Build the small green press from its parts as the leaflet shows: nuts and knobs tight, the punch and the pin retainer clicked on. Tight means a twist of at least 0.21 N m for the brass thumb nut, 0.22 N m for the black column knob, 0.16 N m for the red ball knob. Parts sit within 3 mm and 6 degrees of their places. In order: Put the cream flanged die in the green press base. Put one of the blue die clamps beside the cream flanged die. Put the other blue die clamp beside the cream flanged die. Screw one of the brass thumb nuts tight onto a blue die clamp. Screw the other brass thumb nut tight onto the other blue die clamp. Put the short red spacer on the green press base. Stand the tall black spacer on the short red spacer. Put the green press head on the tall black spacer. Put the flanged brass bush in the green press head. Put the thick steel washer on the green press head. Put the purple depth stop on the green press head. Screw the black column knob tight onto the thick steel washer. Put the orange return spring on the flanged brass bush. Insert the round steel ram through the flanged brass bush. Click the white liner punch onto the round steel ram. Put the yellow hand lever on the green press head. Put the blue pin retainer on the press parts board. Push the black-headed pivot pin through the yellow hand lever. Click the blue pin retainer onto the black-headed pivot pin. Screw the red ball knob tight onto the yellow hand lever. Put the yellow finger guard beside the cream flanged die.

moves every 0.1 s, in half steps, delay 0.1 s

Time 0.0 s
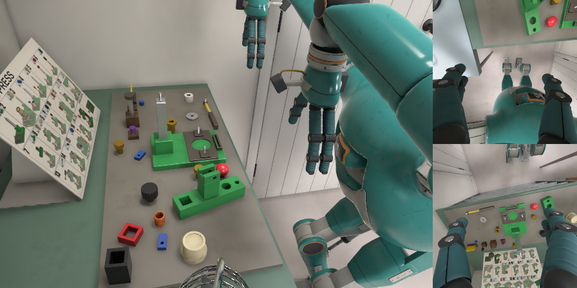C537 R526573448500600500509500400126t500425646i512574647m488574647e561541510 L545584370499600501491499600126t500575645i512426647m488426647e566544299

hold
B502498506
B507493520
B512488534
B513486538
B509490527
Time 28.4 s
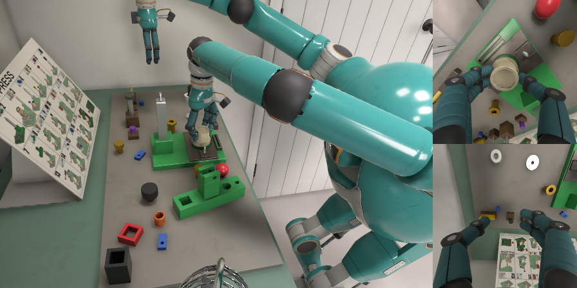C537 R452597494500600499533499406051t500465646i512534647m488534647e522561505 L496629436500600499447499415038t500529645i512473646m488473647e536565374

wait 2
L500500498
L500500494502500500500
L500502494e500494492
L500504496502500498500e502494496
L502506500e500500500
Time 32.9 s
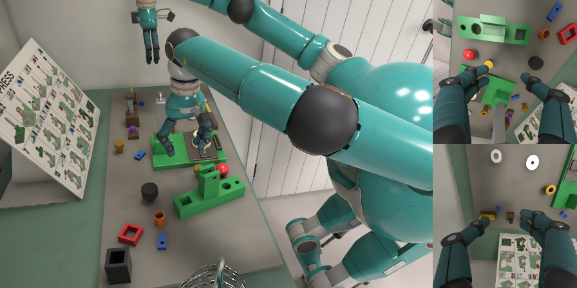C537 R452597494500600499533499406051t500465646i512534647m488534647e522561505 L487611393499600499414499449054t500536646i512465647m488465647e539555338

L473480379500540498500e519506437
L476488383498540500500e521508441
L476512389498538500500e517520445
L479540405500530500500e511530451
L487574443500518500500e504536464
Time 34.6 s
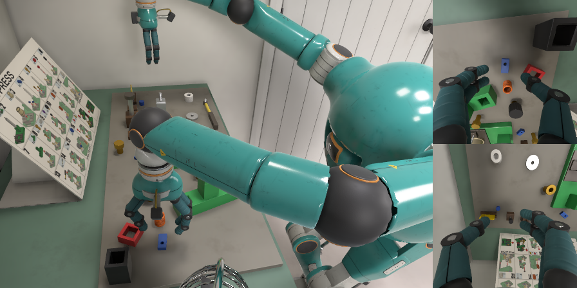C537 R452597494500600499533499406051t500465646i512534647m488534647e522561505 L479630354500600499400500492054t500536646i512465647m488465647e543568315

L502548500t500494499i500504499m500504499e498518496
L500544500t500497500i500503500m500503500e498514498
L500534502t500495500i500505500m500505500
L502522500
L500512500t500495500i500505500m500505500
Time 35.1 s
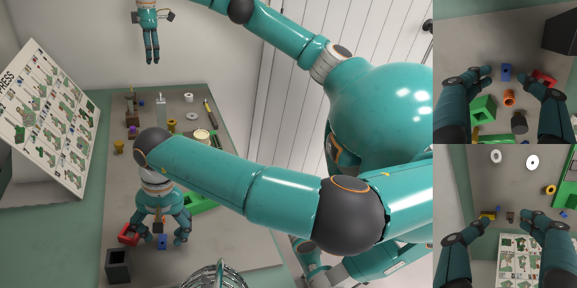C537 R452597494500600499533499406051t500465646i512534647m488534647e522561505 L479640354500600499400500493042t500530645i512470647m488471647e542572314

Lt500496499m500503499
L500500500t500490497i500508498m500508498
Lt500497500i500502500m500502500
Lt500494499i500505499m500505499
Lt500505502i500498501m500498501
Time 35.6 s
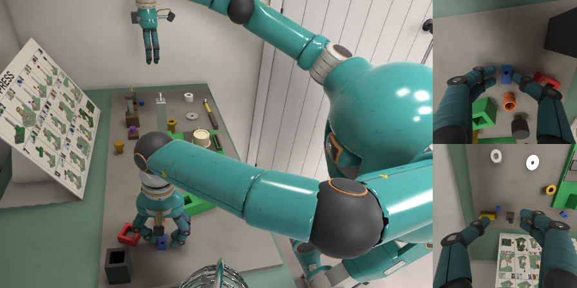C537 R452597494500600499533499406051t500465646i512534647m488534647e522561505 L479642354500600499400500493025t500520644i512478646m488478645e542573314

hold
hold
hold
Lt500498500i500501500m500501500
L498502500t500492498i500505499m500505499
L498504500t500498500i500501500m500501500
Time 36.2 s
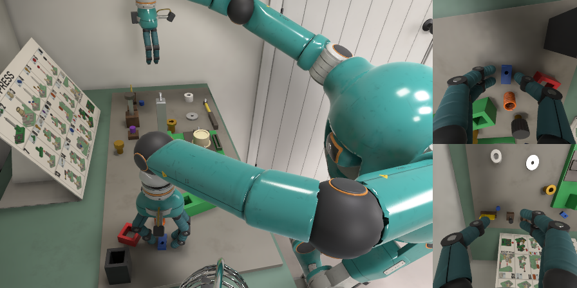C537 R452597494500600499533499406051t500465646i512534647m488534647e522561505 L479642354500600499400500493030t500524646i512477646m488477646e542573314

Lt500492498i500506499m500506499
L500502500t500501501i500501501m500501501
L500504500t500496499i500503499m500503499
Lt500503501i500499501m500499501
L500500500
Lt500503501
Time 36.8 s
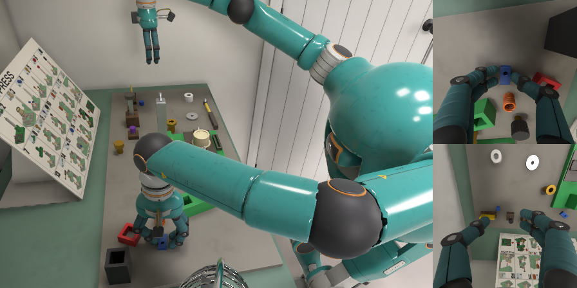C537 R452597494500600499533499406051t500465646i512534647m488534647e522561505 L479642354500600499400500493020t500518645i512481646m488481646e542574314

hold
Li500498500
Lm500499500
hold
Lt500496500i500504500m500504500
Lt500495500m500505500
Li500505500
Lt500494500i500505500m500505500
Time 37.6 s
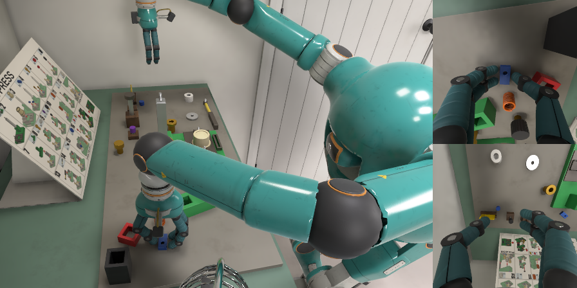C537 R452597494500600499533499406051t500465646i512534647m488534647e522561505 L479642354500600499400500493019t500519646i512482647m488483647e542574314

Lt500494500i500505500m500505500
Lt500498500i500501500m500501500
Lt500492497i500505498m500505498
Lt500486493i500510495m500510495
Lt500482491i500513494m500513494
hold
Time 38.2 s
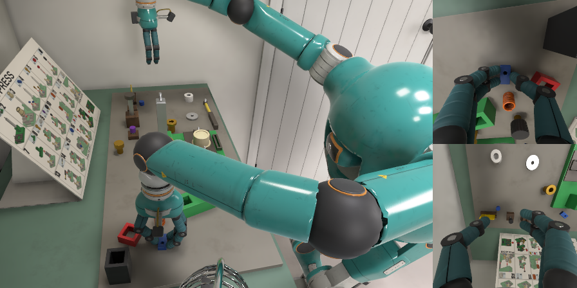C537 R452597494500600499533499406051t500465646i512534647m488534647e522561505 L479642354500600499400500493013t500516646i512485647m488486647e542574314

Lt500482492i500513495m500513495
hold
Lm500514495
L500498500
L500482500
L500460502
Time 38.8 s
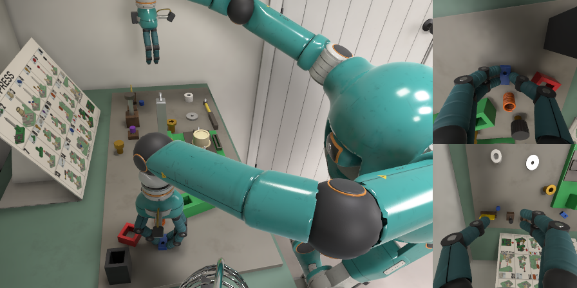C537 R452597494500600499533499406051t500465646i512534647m488534647e522561505 L479642354500600499400500493012t500515645i512486646m488486646e542574314

L496430508
L491414523
L481432561502496498500e479468559
L473462598502494498500
L472480616500492500500
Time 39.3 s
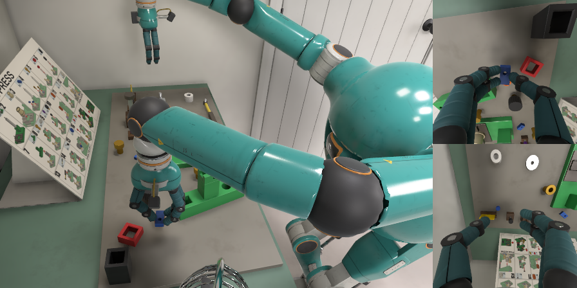C537 R452597494500600499533499406051t500465646i512534647m488534647e522561505 L477626360500600499400500492012t500515645i512486646m488486647e541567320

L480488619500492500500
L499490620500492500500e481498593
L520490617500492500500e490492577
L544490610500492502500e499484550
L562492603500494502500e504478536
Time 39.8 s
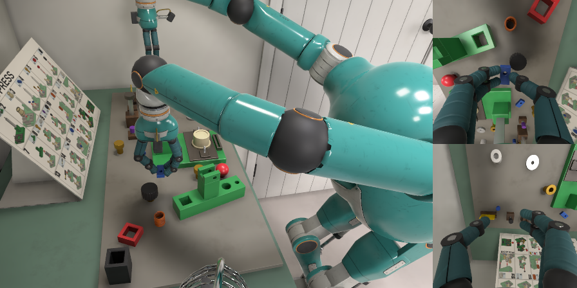C537 R452597494500600499533499406051t500465646i512534647m488534647e522561505 L475622391501600499401501485012t500515645i512486646m488486647e533566345

L573492598500494500500e506480532
L577492596500494500500e506480536
L573492588502494500500e506482536
L564496577502496500500e506484536
L543514550500496498500
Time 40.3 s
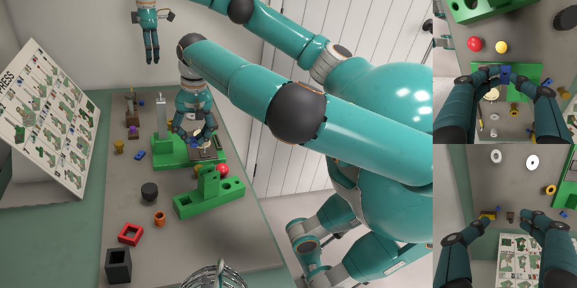C537 R452597494500600499533499406051t500465646i512534647m488534647e522561505 L493620418499600499402499479012t500515645i512486646m488486647e535561355

L521528525
L506530508
L502520502
hold
hold
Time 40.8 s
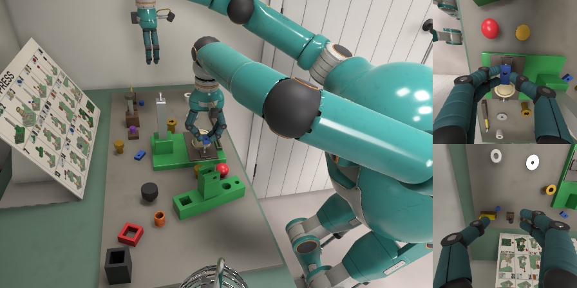C537 R452597494500600499533499406051t500465646i512534647m488534647e522561505 L499625425500600499403500477012t500515645i512486646m488486647e534562359

hold
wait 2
L498500500504500500500
L494502498508502500500
L494504498508502500500
L496506498
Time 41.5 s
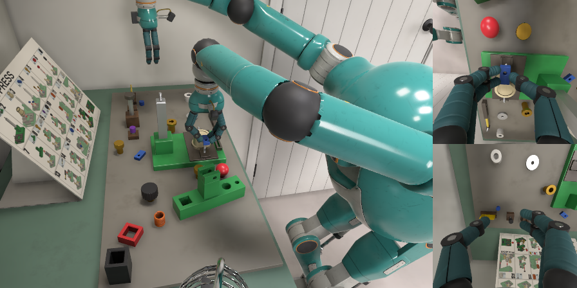C537 R452597494500600499533499406051t500465646i512534647m488534647e522561505 L499626425500600502402501478012t500515645i512486646m488486647e534563357

L500508500
L500510502
L500510502
L498510504
L498510504
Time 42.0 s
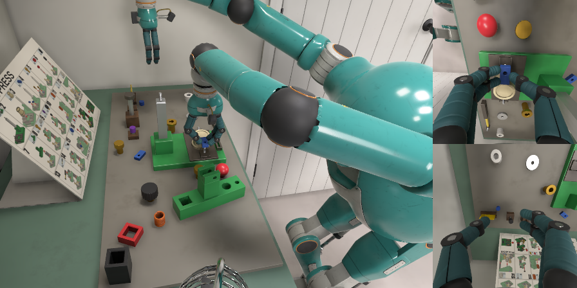C537 R452597494500600499533499406051t500465646i512534647m488534647e522561505 L498628425500600504402501478012t500515645i512486646m488486647e533565356

L500508502
L500504500
L500504500
L500506500
L500508500
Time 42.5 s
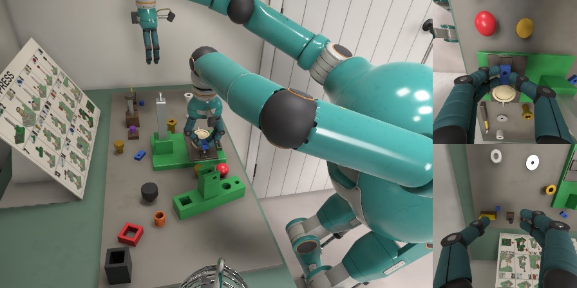C537 R452597494500600499533499406051t500465646i512534647m488534647e522561505 L498630426500600504402501478012t500515645i512486646m488486647e533566357

L500510500
L500512500
L500512500
L500510500t500483493m500515494
L500508500e502496500
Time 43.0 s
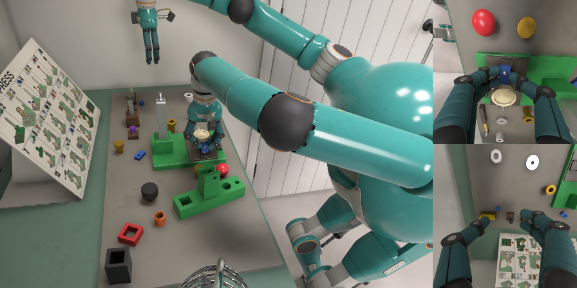C537 R452597494500600499533499406051t500465646i512534647m488534647e522561505 L498633426500600504402501478012t500515645i512486646m488486647e533567357

L500506500
L500504500
L500506500
hold
L500500500
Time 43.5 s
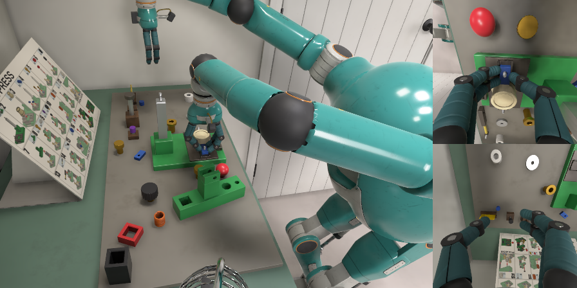C537 R452597494500600499533499406051t500465646i512534647m488534647e522561505 L498634426500600504402501478012t500515645i512486646m488486647e533567357

hold
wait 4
R501504482500506500500t500502500i500498500m500498500 Lt500486494i500511497m500513495
R500508460500512500500t500504500i500497500m500497500 Lt500494498i500504499m500505498
R498514432500518500500t500501500i500499500m500499500 Lt500501500i500499500m500499500
R499520408500526500500i500499500m500499500 Lt500502500i500498500m500498500
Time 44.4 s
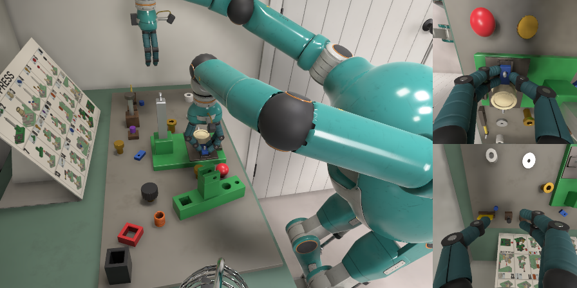C537 R452598490500600499529499404049t500467646i512533647m488533647e522562505 L498634426500600503402501478013t500516645i512486646m488486647e533567357

R500524392500530500500t500499500 Lt500503500i500497500m500497500
R500526384500534500500e480500457 L500496500t500503500i500496500m500496500
R499526380500534500500e477498445 L500482500t500510500i500490500m500490500
R499524380500534500500e477500437 L500464498500498502500t500516500i500483500m500483500
R500526382500534500500 L499440490500492502500i500486500
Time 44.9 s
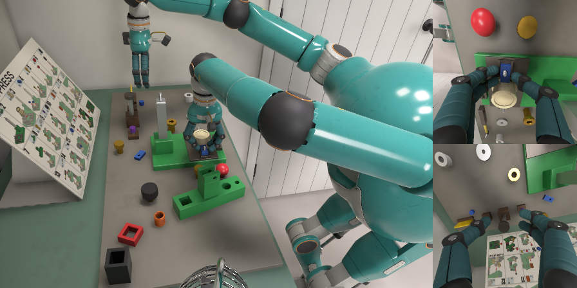C537 R452604462500600499502499400048t500467646i512532647m488532647e517562495 L498633426500600504402501478023t500521646i512480646m488481647e533567357

R502526382500534500500 L501422482498482502500
R500532382500534500500 L502434468498466500500
R500538390500532500500 L503458452500450500500e516460459
R500560422500522500500 L501474444500444498500
R500578456500512502500e491530482 L503478444500442498500
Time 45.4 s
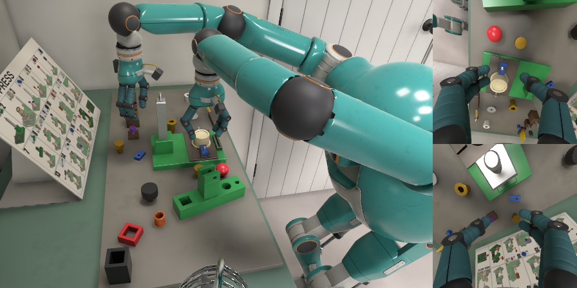C537 R453613431501600500471500404048t500467646i512532647m488532647e512566474 L499617419498600503411499455051t500535646i512467647m488466647e536557351

R499574484498506502500e494524504 L503480448498442498500
R502554496498502500500 L503478448498442498500
R500534502 L503478446500442498500
R500520500 L501480444500442498500
R500510500 L501480444500442496500e522478463
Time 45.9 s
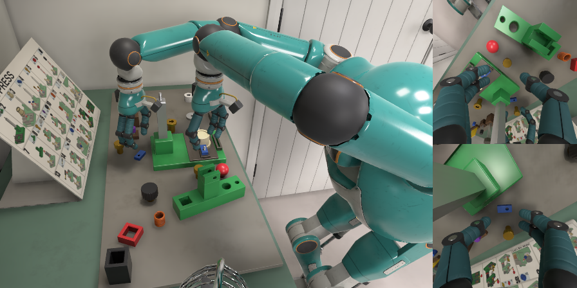C537 R453629425501600500465500406048t500467646i512532647m488532647e510572473 L499611404497600502446500416051t500535646i512466647m488466647e541551339

L503478446500444496500e524474467
L503478446498444498500
L501480446498442498500
L501480446500442498500
L501480446500442498500e526482469
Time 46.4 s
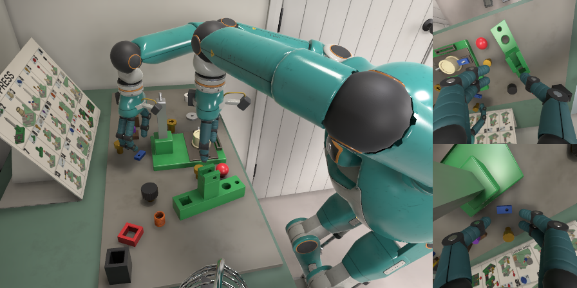C537 R453630425500600500465500406048t500467646i512532647m488532647e510573473 L500606389498600500497500400051t500535646i512466647m488466647e547545329

L503480446500444498500e528480470
L503480446498444498500e522492467
L503480448498446498500e514506465
L501484454500452498500e514504471
L500488464500462498500
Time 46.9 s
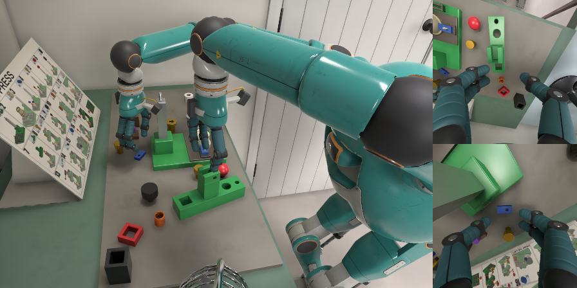C537 R453630425500600499465500406048t500467646i512532647m488532647e510573473 L501600375499600499548500412051t500535646i512466647m488466647e553543320

L501488476500472500500
L501494486500484500500
L499496490500490500500
hold
hold
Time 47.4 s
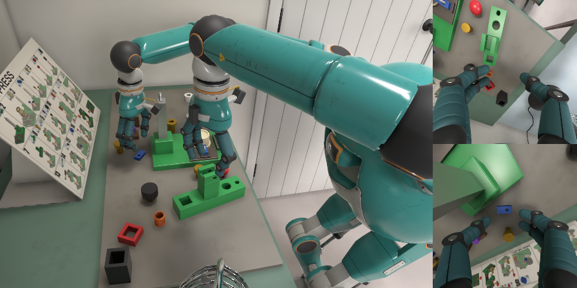C537 R453630425501600500465500406048t500467646i512532647m488532647e510573473 L501598368500600500567500426051t500535646i512466647m488466647e556542316

hold
hold
hold
R500518500
R502536500
R502548500
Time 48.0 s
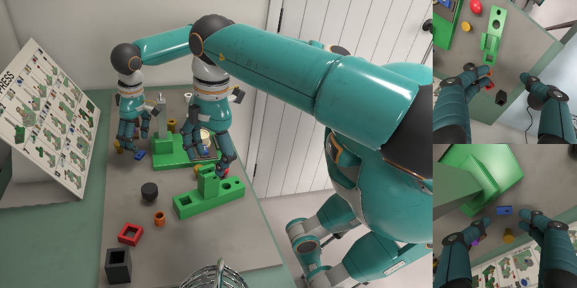C537 R453632425501600500465500406048t500467646i512532647m488532647e510573473 L501598368499600500567500426051t500535646i512466647m488466647e556542316

R500544500
R500536500
R500522498
hold
R500502500
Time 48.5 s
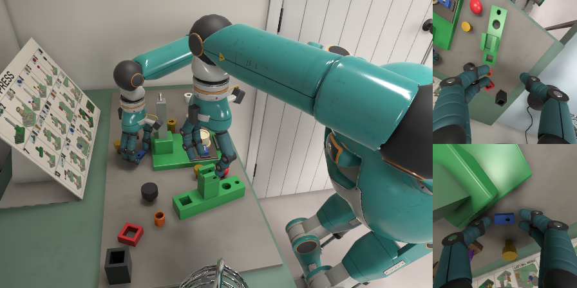C537 R453642425501600500465500406048t500467646i512532647m488532647e509579474 L501598368500600500567500426051t500535646i512466647m488466647e556542316

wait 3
Rt500503500i500498500m500498500
R500502500500500502500t500512497i500492498m500492498
Rt500504499i500498499m500498499
R500502500t500512497i500490498m500490498
R500502500t500497501i500501501m500501501
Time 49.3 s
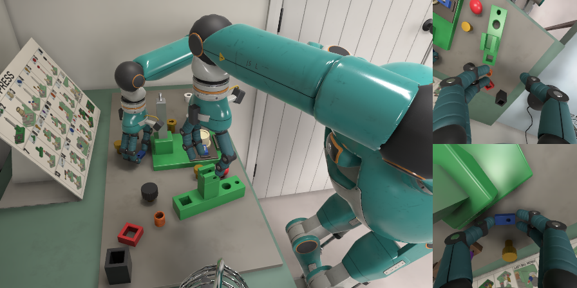C537 R453642425500600500465500406037t500474644i512527645m488527645e509579475 L501598368500600500567500426051t500535646i512466647m488466647e556542316

R500504500
Rt500494502
R500500500t500497501m500502501
hold
Ri500502501
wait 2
Rm500502501
Rt500502500i500499500m500499500
Rt500505500i500495500m500495500
Rt500505500
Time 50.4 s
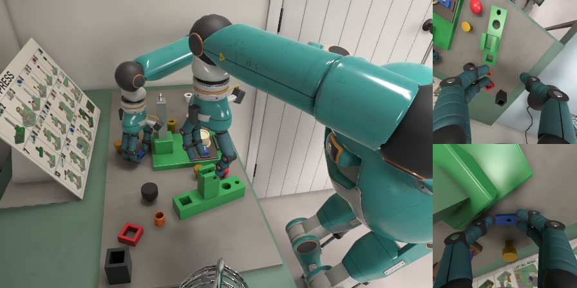C537 R453642425500600500465499406040t500471646i512527647m488527647e509579475 L501598368500600500567500426051t500535646i512466647m488466647e556542316

Rt500505500i500495500m500495500
R500502502t500501500i500495500m500494500
Rt500502500i500499500m500499500
Rt500508497i500494498m500494498
Rt500515495i500490497m500489497
Rt500519493i500486495m500485495
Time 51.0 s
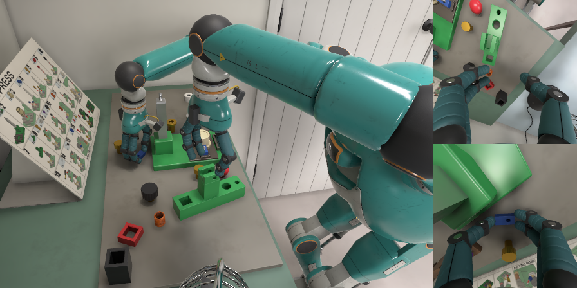C537 R453642425500600499465499406031t500476646i512524647m488524647e509579475 L501598368500600500567500426051t500535646i512466647m488466647e556542316

Rt500517494
Rt500516494i500490497m500483495
Ri500499501m500480494
Ri500501502
hold
R498490500
R498472500
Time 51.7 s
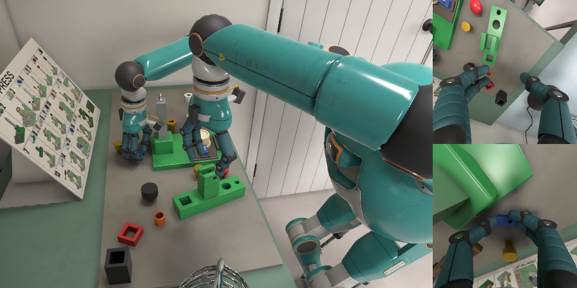C537 R453642425500600499465499406023t500479644i512514645m488525647e509579475 L501598368499600500567500426051t500535646i512466647m488466647e556542316

R500442498t500511496i500502500m500482494
R502416500t500509497i500504501m500483495
R503402512500508500500
R504398528500520500500e515446511
R507418550500536500500
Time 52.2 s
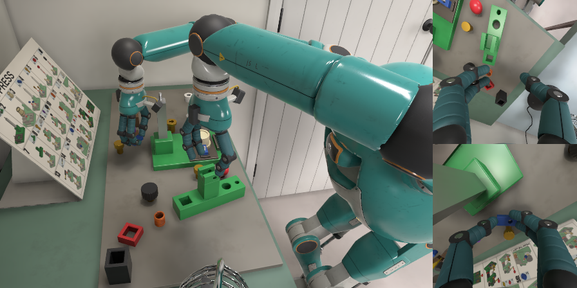C537 R453625426499600500463499407024t500479644i512516645m488526647e510572475 L501598368500600500567500426051t500535646i512466647m488466647e556542316

R512450569500548500500
R512480581500556498500
R513492583500558498500
R512500581500558498500
R514502581500556500500
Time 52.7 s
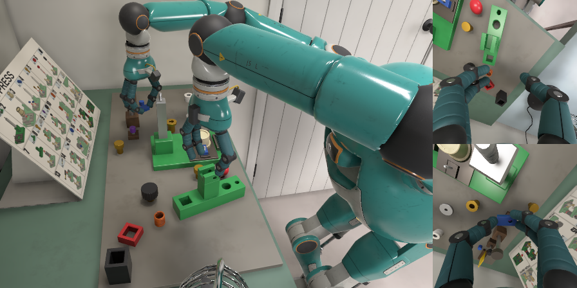C537 R456613444500600500427500431025t500479645i512516645m488526647e515564489 L501598368500600500567500426051t500535646i512466647m488466647e556542316

R514502581500556500500e525492561
R512500581500558500500e529490556
R512502581500558498500
R514510581500556498500
R512534575502552498500
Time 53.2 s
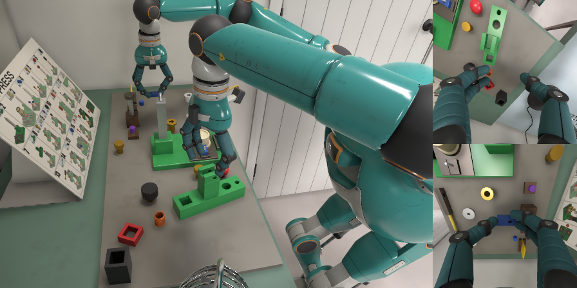C537 R459613466500600499402500478025t500479645i512517645m488526647e522563506 L501598368499600500567500426051t500535646i512466647m488466647e556542316

R510562566502546500500
R506584542500530500500
R503590520500514500500e507526520
R502578504i500501500m500482494e500516506
R502556500t500511497i500499500m500481494e498512502
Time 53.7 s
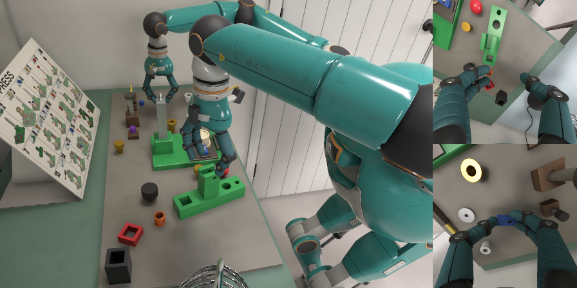C537 R461630480501600500401501512025t500479645i512517645m488526647e526569516 L501598368500600500567500426051t500535646i512466647m488466647e556542316

R500536498t500513496i500498500m500480493e498514502
R500522500
R500510500t500514495m500479493
R500502500
hold
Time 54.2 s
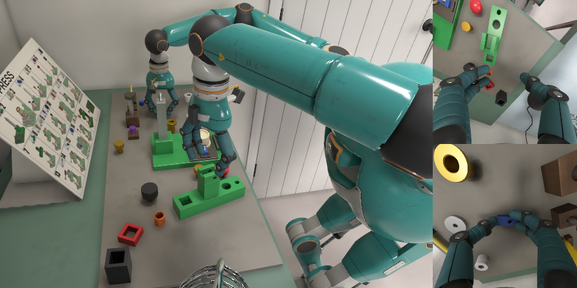C537 R461640480501600500401501512024t500479645i512516645m488525647e525572516 L501598368500600500567500426051t500535646i512466647m488466647e556542316

hold
hold
R500500500496496502500
R502500498488488503500
R504502500484482501500
R504506500
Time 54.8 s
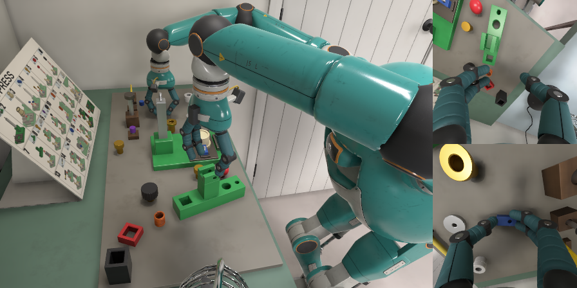C537 R462640479500600494400500506024t500479645i512516646m488525647e527572517 L501598368500600500567500426051t500535646i512466647m488466647e556542316

R502506500496496500500
R500504500
R500504500
R500504500
R500504500
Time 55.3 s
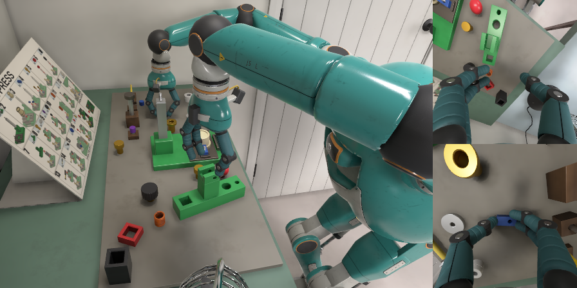C537 R462641479500600491400500503024t500479645i512516646m488525647e527573519 L501598368500600500567500426051t500535646i512466647m488466647e556542316

hold
R500504500
hold
R500500500t500515494i500498499m500481493
Rm500480493
Rm500478492
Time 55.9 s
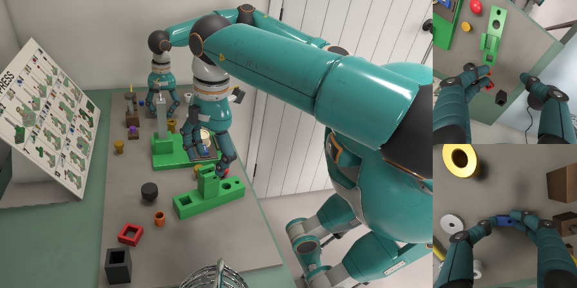C537 R462642479500600491400500503024t500479645i512515645m488525647e527574519 L501598368500600500567500426051t500535646i512466647m488466647e556542316

Ri500499500
hold
hold
hold
hold
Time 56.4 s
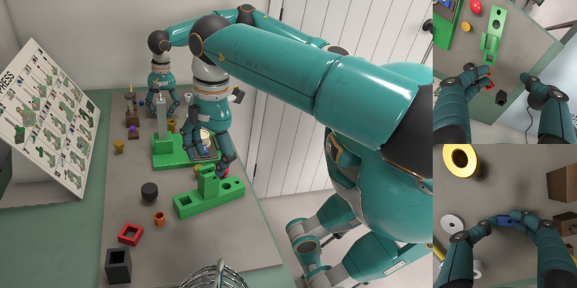C537 R462642479500600491400500503024t500479645i512515645m488525647e527574519 L501598368500600500567500426051t500535646i512466647m488466647e556542316

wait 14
Rm500477491
hold
hold
hold
hold
hold
hold
hold
Rt500512496i500500501m500483494
Rt500504499i500500501m500494499
Rt500499500i500501500m500501500
Rt500498500i500502499m500502500
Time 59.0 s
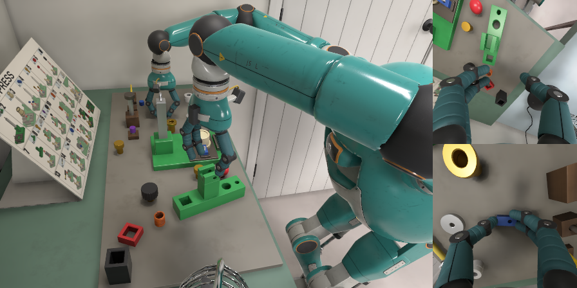C537 R462642479500600491400500503024t500479645i512515646m488525647e527574519 L501598368500600500567500426051t500535646i512466647m488466647e556542316

Rt500497500i500504500m500503500
Rt500496500i500505500m500504500
Rt500492500i500513501m500508500
Rm500508500
Rt500495500i500509501m500506500
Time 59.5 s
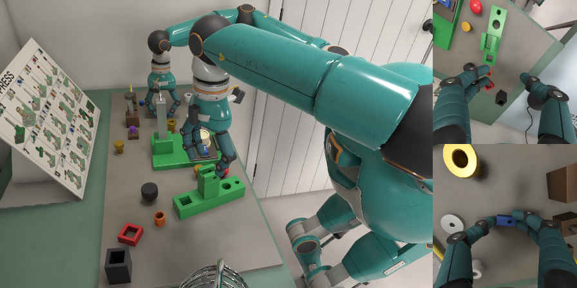C537 R462642479500600491400500503035t500474645i512521646m488530647e527574519 L501598368500600500567500426051t500535646i512466647m488466647e556542316

Ri500505500m500502500
Rt500499500
Rt500499500
Ri500501500
hold
R500498500
R500484500
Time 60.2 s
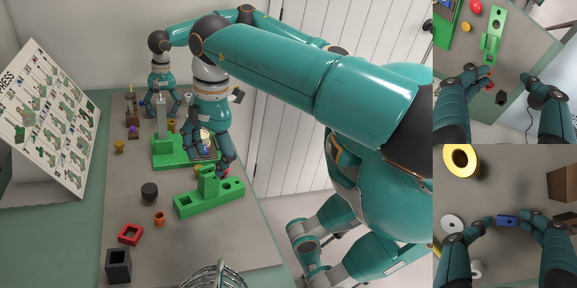C537 R462642479500600491400500503048t500468645i512531646m488535647e527574519 L501598368500600500567500426051t500535646i512466647m488466647e556542316

R500468500500496500500m500499500
R500464500500480500500m500497500
R500468500502462500500m500496500
R498476500502448502500
R498484500502444502500
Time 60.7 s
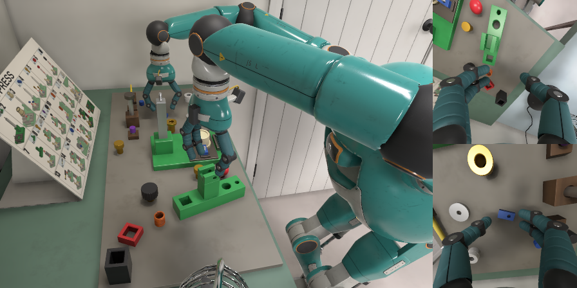C537 R462634479501600492401500483046t500468645i512531646m488532647e527572518 L501598368500600500567500426051t500535646i512466647m488466647e556542316

R500488500502444502500
R498486500502442502500
R498486500502442502500e496492492
R498486500502442502500
R500486498502442502500
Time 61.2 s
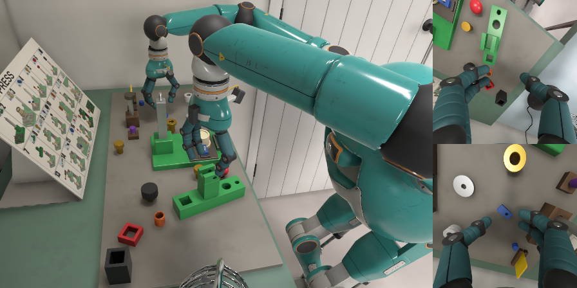C537 R461630480502600495424498435046t500468645i512531646m488531647e527571517 L501598368499600500567500426051t500535646i512466647m488466647e556542316

R500488500502444502500
R498486500502444502500
R500486500502444502500
R500488500502446502500
R500492502502452502500e502490498
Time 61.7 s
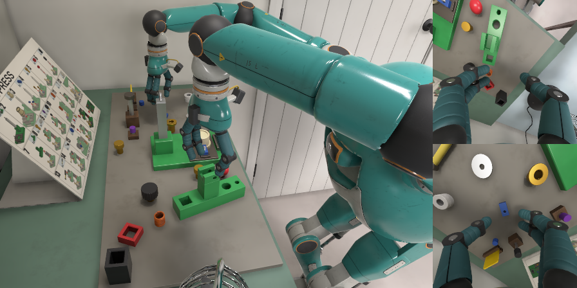C537 R461627479502600498467499406046t500468645i512531646m488531647e526571516 L501598368500600500567500426051t500535646i512466647m488466647e556542316

R500506500502466502500e502496500
R500518500500482502500
R500522500500492500500
R500516500
hold
